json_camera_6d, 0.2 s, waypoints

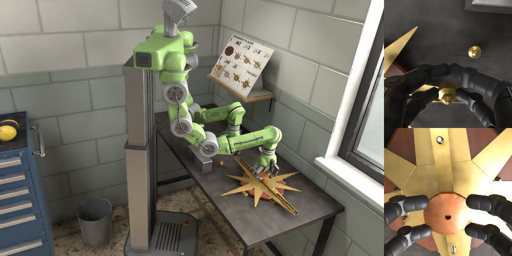R 367 252 1625, -4 88 48, 93 -14 34, 38, tips 19 -27 131, 18 27 131, -18 27 131, -18 -27 130. L 209 135 1715, -5 88 48, -48 -44 76, 0, tips 18 7 142, 18 -5 141, -18 -18 146, -18 17 146. Base. Camera 1864, 5 -88 -48
{"right": {"position": [0.367, 0.252, 1.625], "rotation": [-0.360, -0.463, 0.810, 0.932, -0.137, 0.336], "gripper": 0.038, "thumb": [0.019, -0.027, 0.131], "index": [0.018, 0.027, 0.131], "middle": [-0.018, 0.027, 0.131], "ring": [-0.018, -0.027, 0.130]}, "left": {"position": [0.209, 0.135, 1.715], "rotation": [-0.879, 0.193, -0.437, -0.475, -0.440, 0.762], "gripper": 0.000, "thumb": [0.018, 0.007, 0.142], "index": [0.018, -0.005, 0.141], "middle": [-0.018, -0.018, 0.146], "ring": [-0.018, 0.017, 0.146]}, "base": [0.000, 0.000, 0.000]}

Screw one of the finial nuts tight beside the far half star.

{"right": {"position": [0.367, 0.256, 1.628], "rotation": [-0.360, -0.464, 0.810, 0.932, -0.137, 0.336], "gripper": 0.024, "thumb": [0.019, -0.022, 0.128], "index": [0.019, 0.020, 0.128], "middle": [-0.017, 0.019, 0.128], "ring": [-0.017, -0.019, 0.128]}, "left": {"position": [0.209, 0.135, 1.715], "rotation": [-0.879, 0.194, -0.436, -0.475, -0.441, 0.762], "gripper": 0.000, "thumb": [0.019, -0.002, 0.138], "index": [0.018, 0.008, 0.134], "middle": [-0.018, 0.011, 0.132], "ring": [-0.018, -0.012, 0.132]}, "base": [0.000, 0.000, 0.000]}
